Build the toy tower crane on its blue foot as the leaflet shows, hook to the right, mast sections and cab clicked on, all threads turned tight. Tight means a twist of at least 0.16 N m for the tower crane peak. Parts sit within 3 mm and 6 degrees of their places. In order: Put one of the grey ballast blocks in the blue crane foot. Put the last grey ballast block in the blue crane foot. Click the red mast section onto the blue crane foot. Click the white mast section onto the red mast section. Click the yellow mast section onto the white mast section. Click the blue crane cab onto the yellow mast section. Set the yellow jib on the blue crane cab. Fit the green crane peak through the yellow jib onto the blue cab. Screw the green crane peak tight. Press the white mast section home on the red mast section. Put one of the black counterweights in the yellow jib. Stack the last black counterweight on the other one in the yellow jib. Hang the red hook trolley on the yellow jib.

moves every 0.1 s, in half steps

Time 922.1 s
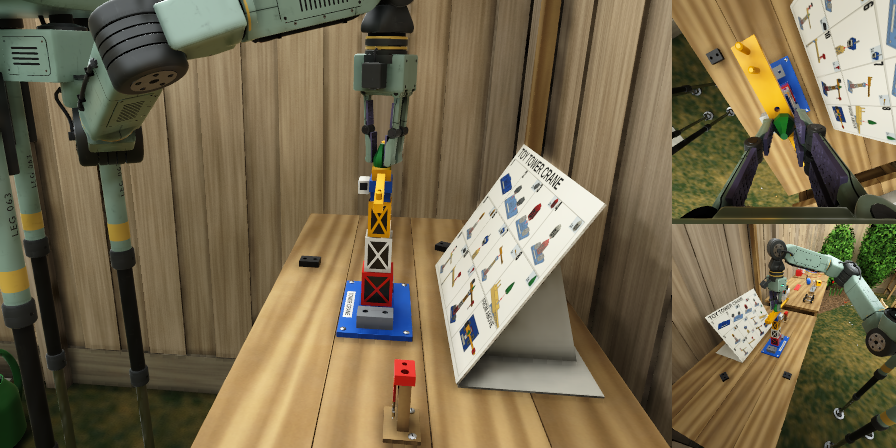C519 R517542460500600500578500438026e439503422

R502506499500626500500e493484504
R502506499500624500500
R502506499500626500500e502504499
R502506499500626500500
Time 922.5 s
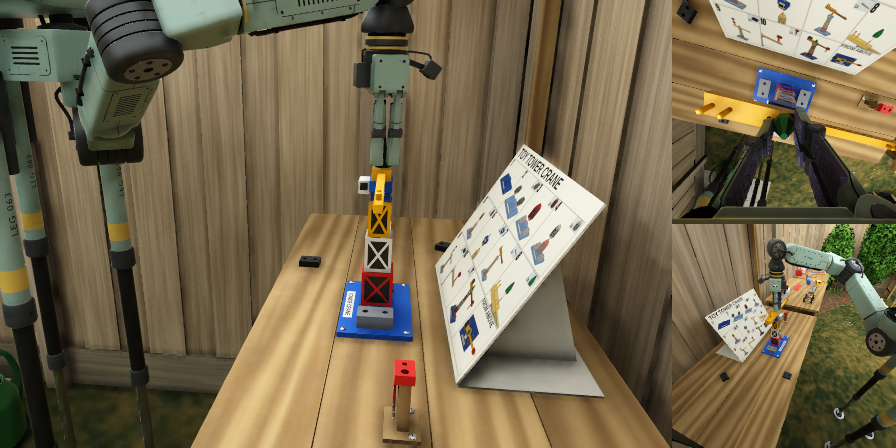C519 R517542460500600500503500400026e437500423

R502506499500626500500e503508497
R502506499500626500500e500500500
R502506499500626500500e503508497
R502506499500616500500e499500498
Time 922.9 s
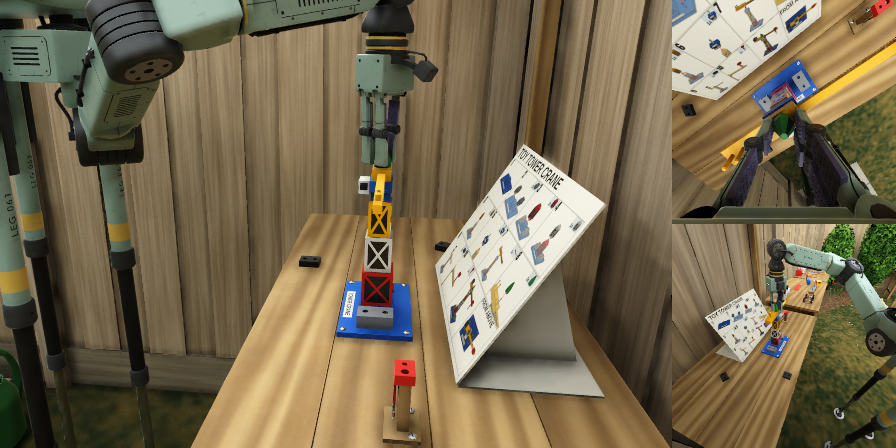C519 R517542460500600500425500433026e438501423

R502506499500604500500e499500498
R502506499498566501500
R502506499500526500500
hold
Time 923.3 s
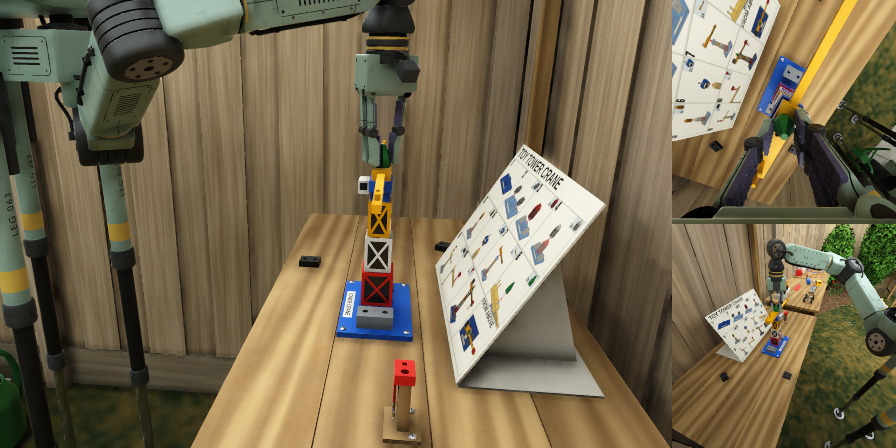C519 R518542460500600500406500466026e438500423

hold
R500506497500510500500
R500506497500516500500
hold
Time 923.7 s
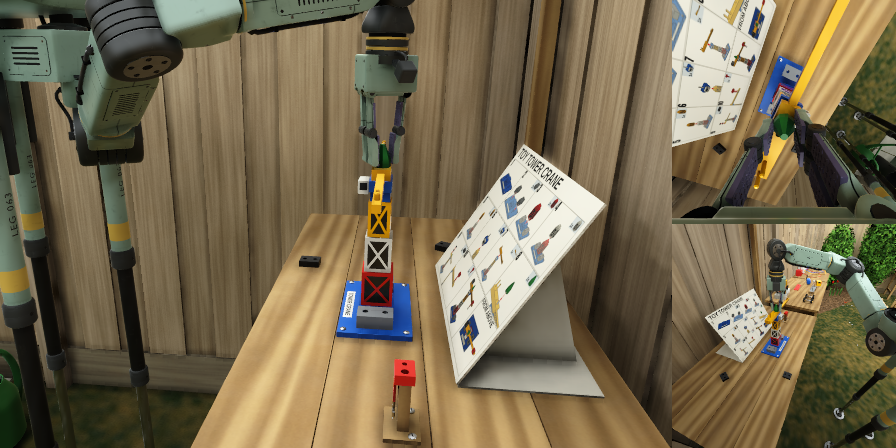C519 R518542460500600501404500472026e437500423

hold
hold
R500502500
R500500500500500500510
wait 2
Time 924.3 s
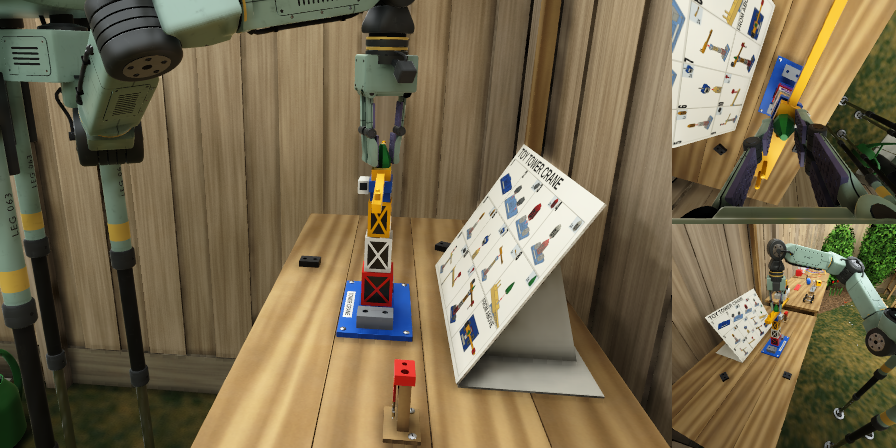C519 R517542460500600501404500472030e437499423

R500500500499500498494
hold
hold
hold
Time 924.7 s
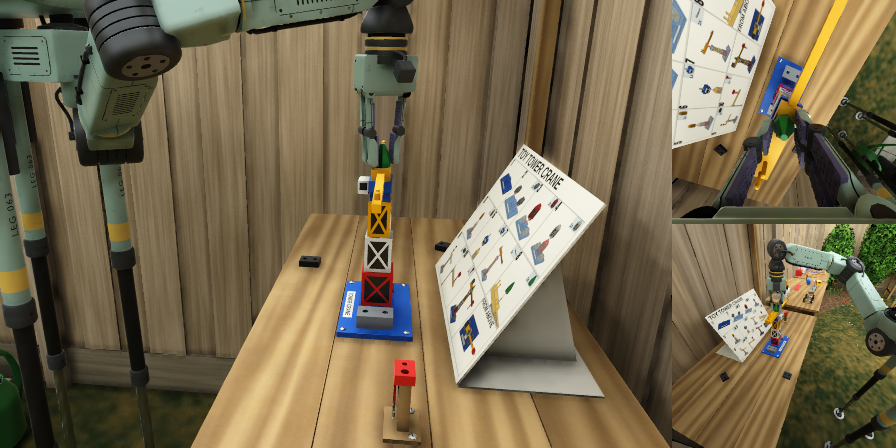C519 R517542460500600500404500472027e437499423

hold
hold
R500498500500500500497
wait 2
R500496500
Re504506499
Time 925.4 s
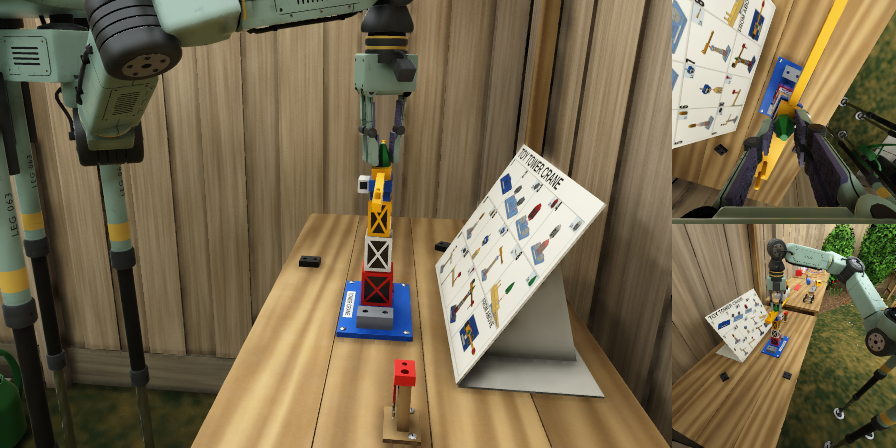C519 R517541460500600500404500472026e437499423

hold
hold
hold
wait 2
R500498500500500500512
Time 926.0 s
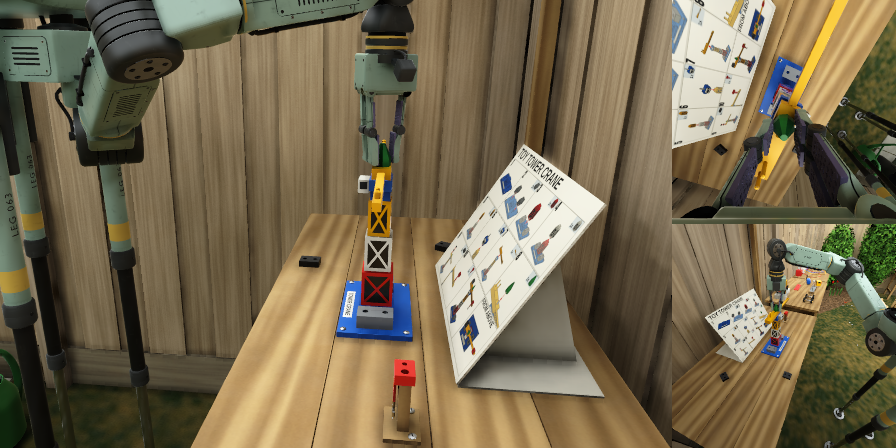C519 R518542460500600500404500472026e437500423

hold
hold
hold
hold
hold
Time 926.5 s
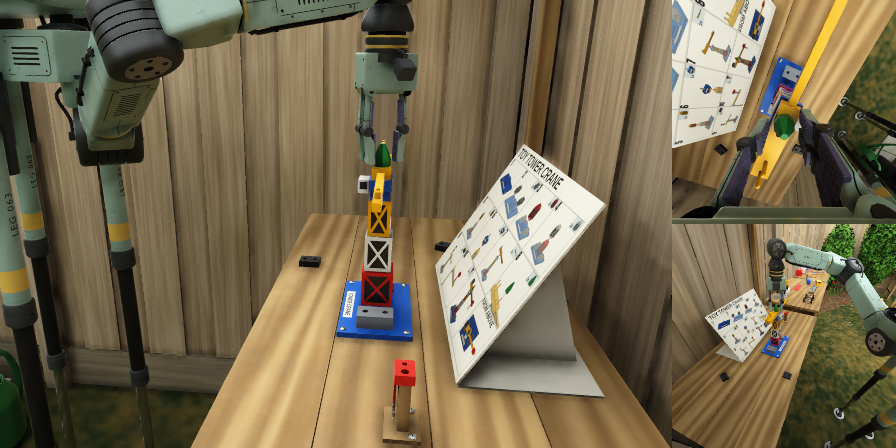C519 R518541460500600500404500472038e437500423

R500492500
R500478500
R500462500
R498452501
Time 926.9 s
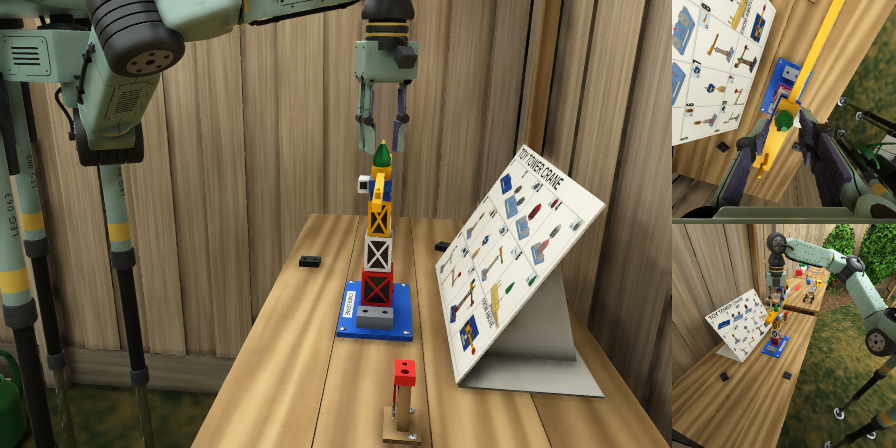C519 R518536460500600500404500472038e437498424

R500452500
R500464500
R501480502
hold
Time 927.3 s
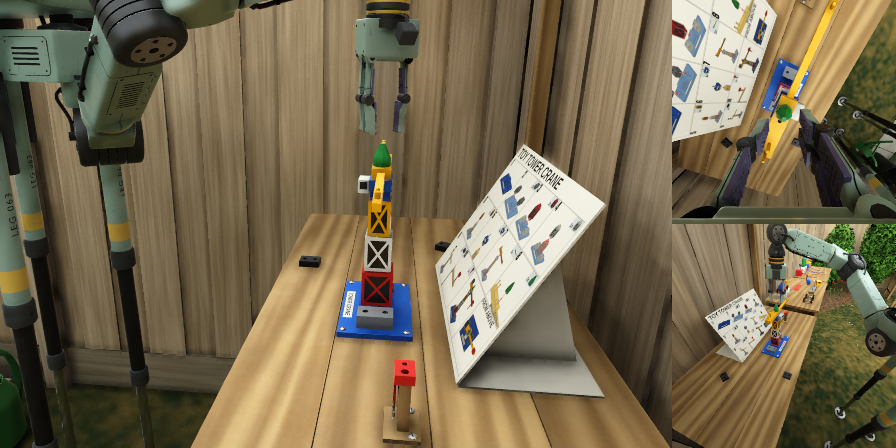C519 R518529460500600500404500472038e438495427

R500498500
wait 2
B498502500
B492509500
B482519500
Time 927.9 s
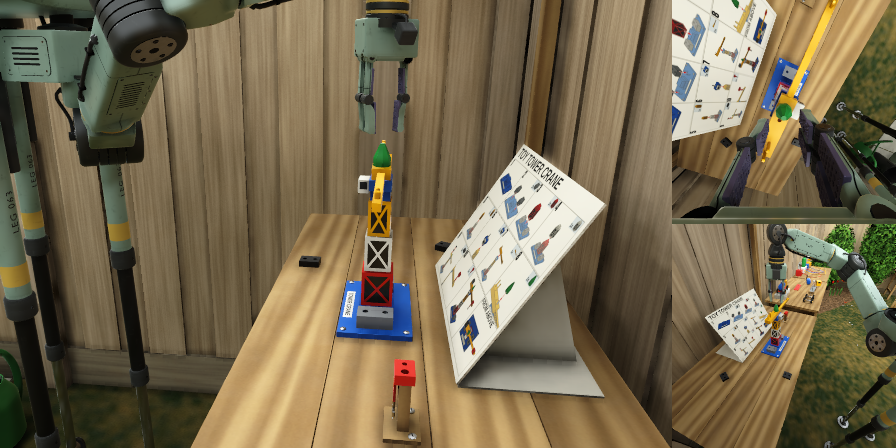C519 R517530461500600500404500472038e437495428

B473528500
B467533500
B465536500
B466536500
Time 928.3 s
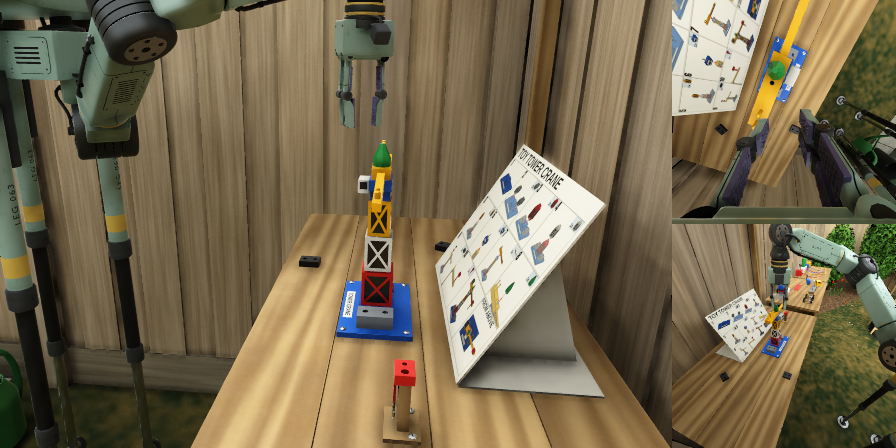C519 R509529478500600500404500472038e429495444

B470532500
B475525501
B484516501
hold
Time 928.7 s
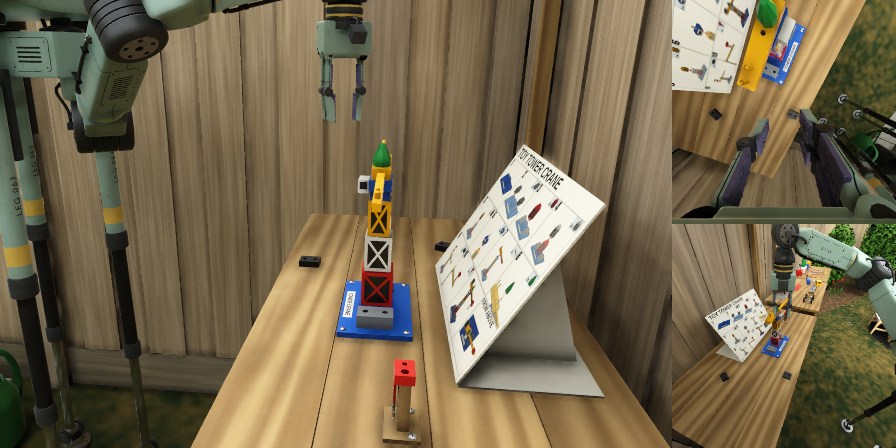C519 R502529492500600500404500471038e422495458

hold
hold
hold
hold
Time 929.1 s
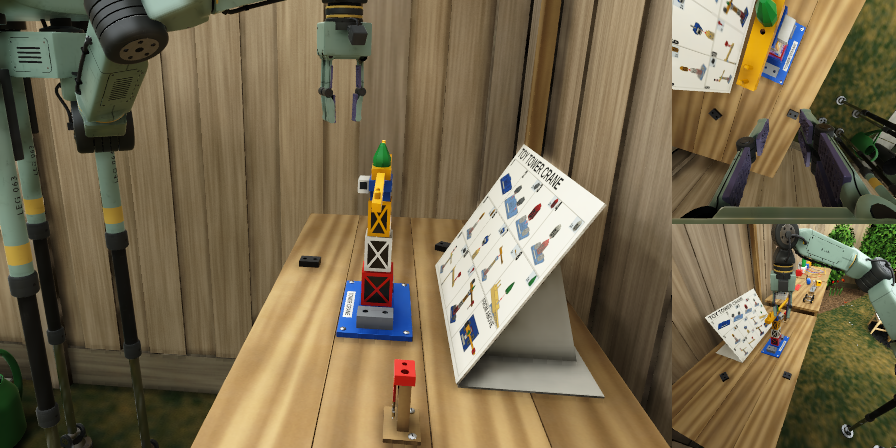C519 R502529492500600500404500471038e422495458

hold
hold
R498512491492490497500
R494526481482480494505
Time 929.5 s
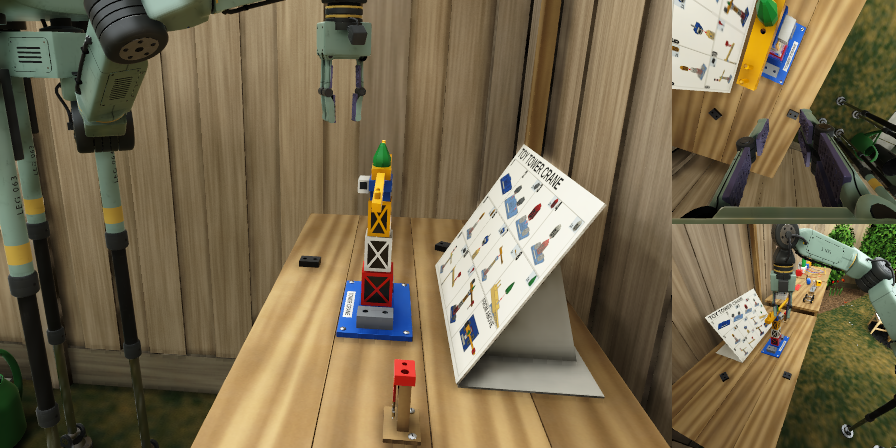C519 R502530491501600498405500469038e422495458

R491546468471466488500e480528470
R489558457462456480510e465540456
R490570448458446473500
R489572447457444468505e425546443
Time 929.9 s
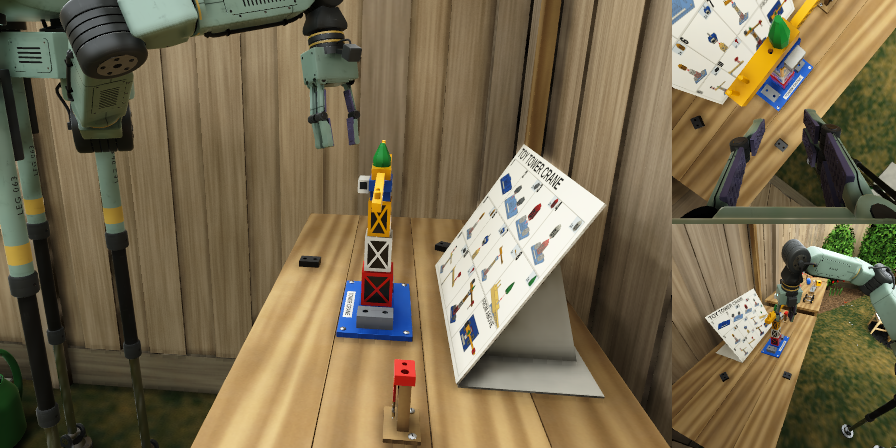C519 R500541483518595476418501443049e414501450

R489574447459442464500e410564438
R490572448462442459506
R487574448468442454500
R487570451474442451506
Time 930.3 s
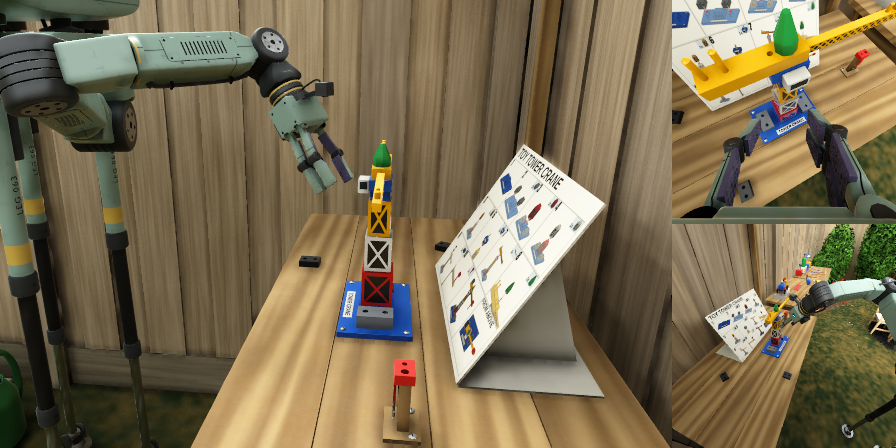C519 R498557472555576467449500414058e392516438

R488570452480442452500
R492568457484446451503
R507558468490460461500
R523550475495472473500
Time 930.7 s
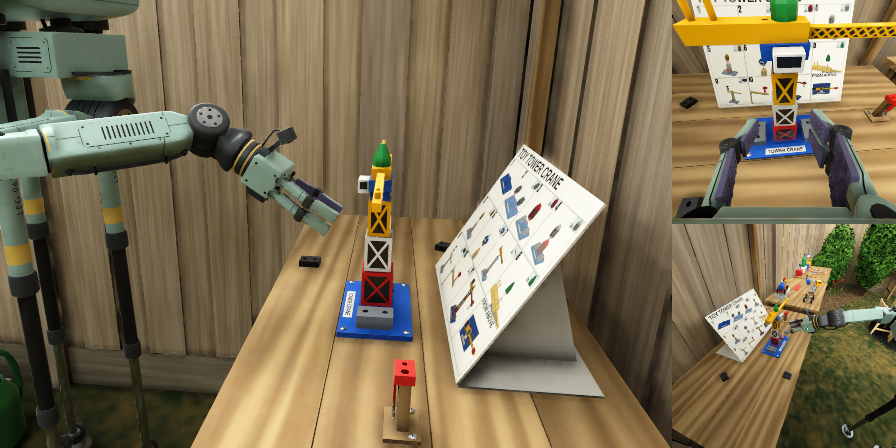C519 R497570464585550485483500401064e362545436

R531536484498486488500
R523524490e512514498
R514510498500500500500
hold
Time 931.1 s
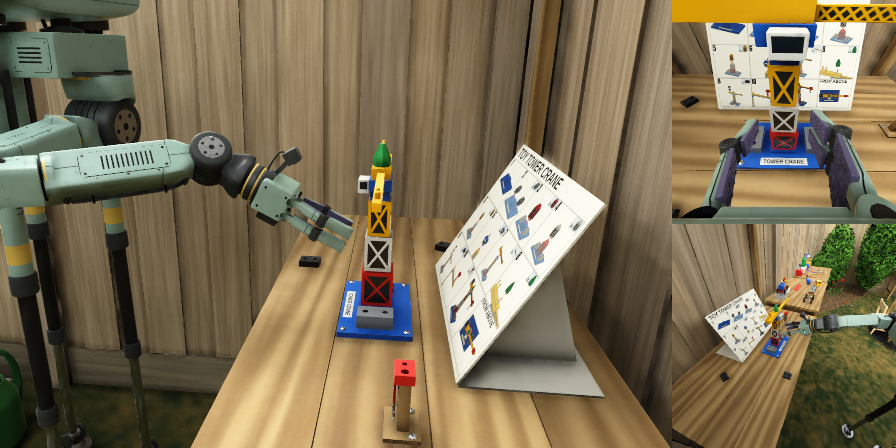C519 R502575462589545490489500401064e363551436

hold
hold
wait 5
R499498498
hold
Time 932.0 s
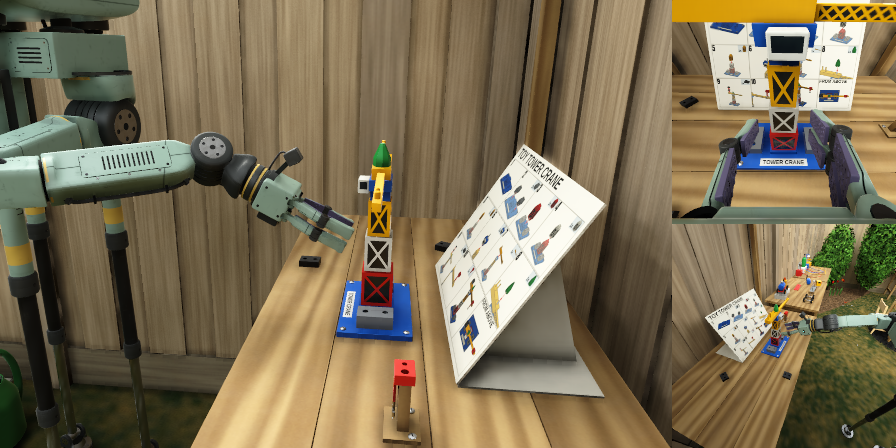C519 R502575462589545490489500401064e363551436

hold
hold
R512506498
R521512497500500500496
R531518497
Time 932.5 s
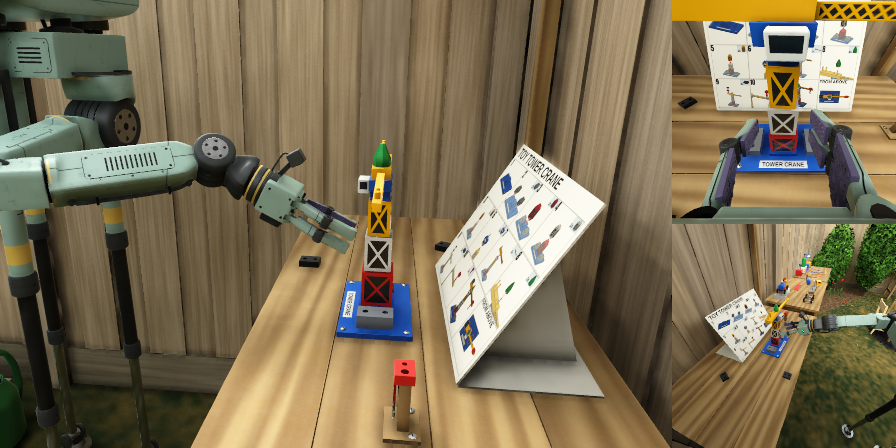C519 R504576461589545490489500401064e365552436

R533520496500502500495
R534518497
R534518497e536514499
R533518496e534512500
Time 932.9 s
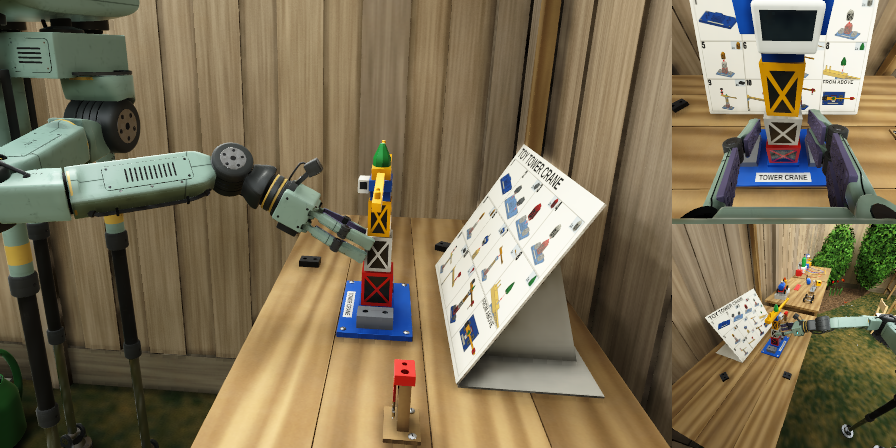C519 R511580461589545490488500401059e372555435

R531518497500502500497e531512500
R527514498
R520510499
hold
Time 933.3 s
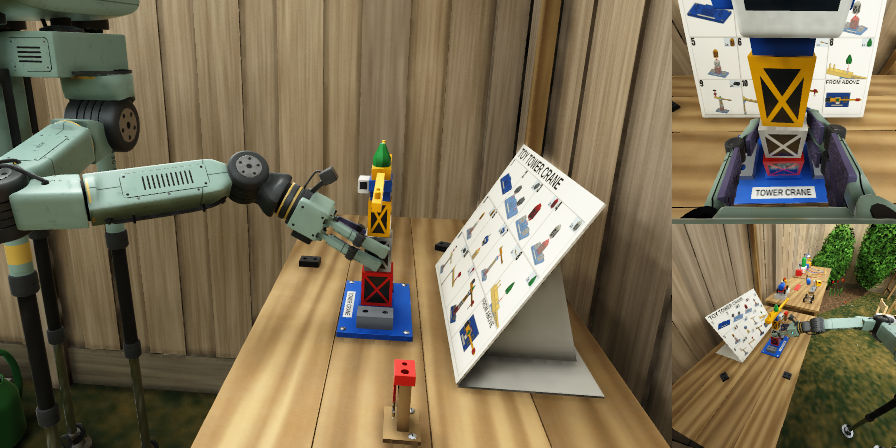C519 R516583460588545489488500401056e378558435

hold
hold
R500500500500500500479
hold
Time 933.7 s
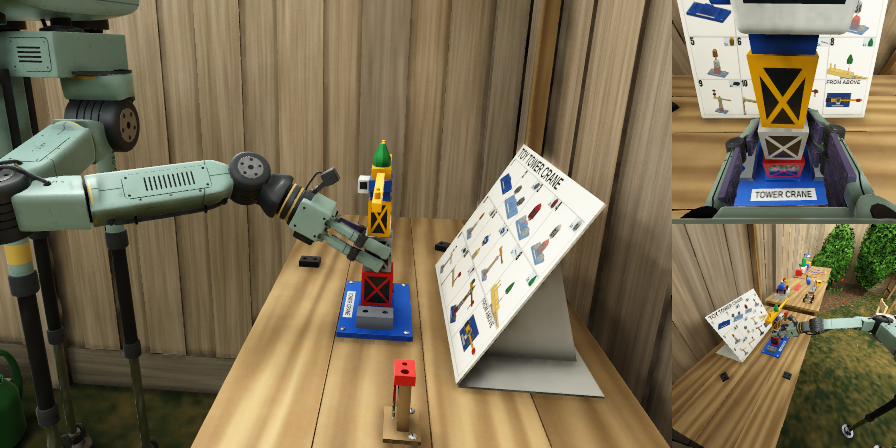C519 R517583460588545489488500401052e378558435

hold
hold
hold
hold
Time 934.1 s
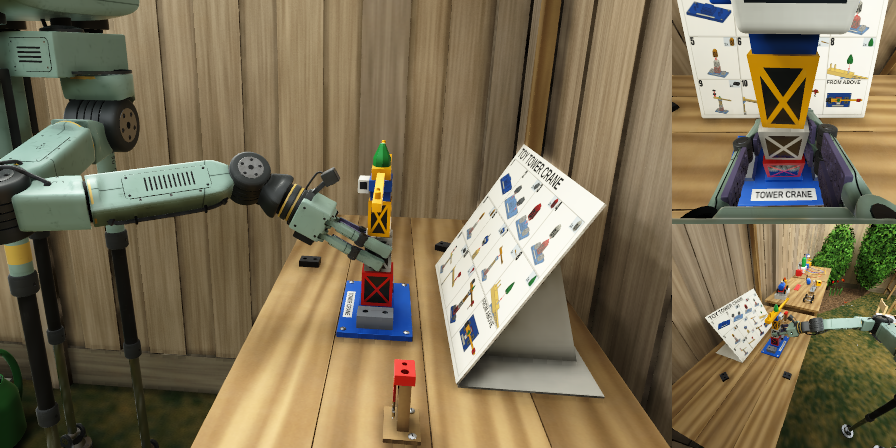C519 R517583460588545489488500401043e378558435

hold
hold
R502498499
R502494499
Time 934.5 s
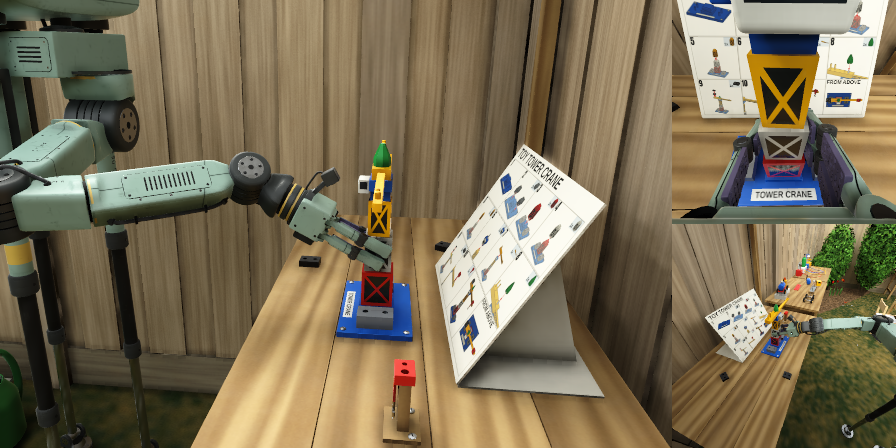C519 R517583460588546489488500401043e378558435

R500492500
R500492500499500498490
hold
R500498500502500499500
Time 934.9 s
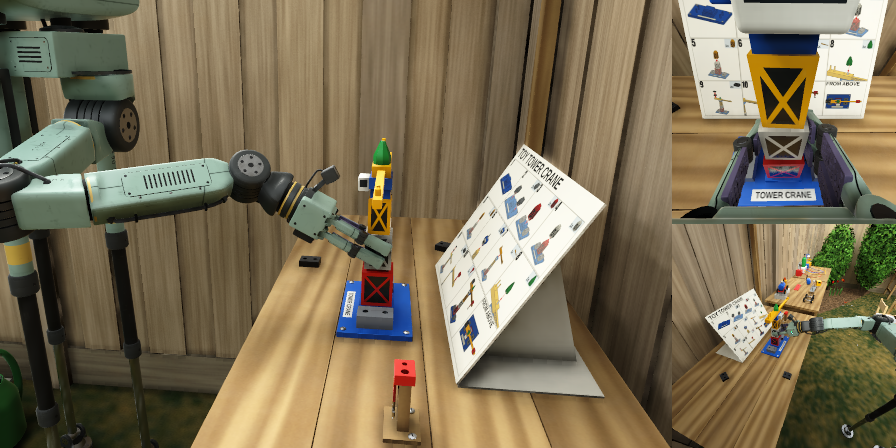C519 R517582460588545489488500401043e378557435

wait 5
R502500499
R502504499
R502510499
R502518499
